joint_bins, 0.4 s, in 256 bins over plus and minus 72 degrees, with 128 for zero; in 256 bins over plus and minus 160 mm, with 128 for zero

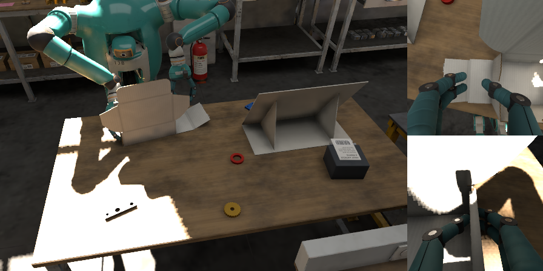R joints 110 41 -120 112 -147 66 32, 553 -115 33, 75 -7 -66, -2 -100 9, 5, tips 0 -16 144, 12 7 147, -12 6 147. L joints 98 64 -81 113 -103 75 -16, 507 170 123, 35 1 -94, 2 -100 -1, 26, tips 0 20 145, 12 -23 146, -12 -22 146. Torso joints 470. Base. Camera 1597 -117 902, -71 24 -66, 33 94 0

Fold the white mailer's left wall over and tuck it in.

128 128 128 128 128 128 128 0 128 128 128 128 128 128 128 128 128 124 112 122 132 91 129 155 58 128 131 129 128 128 128 128 127 128 128 128 128 128
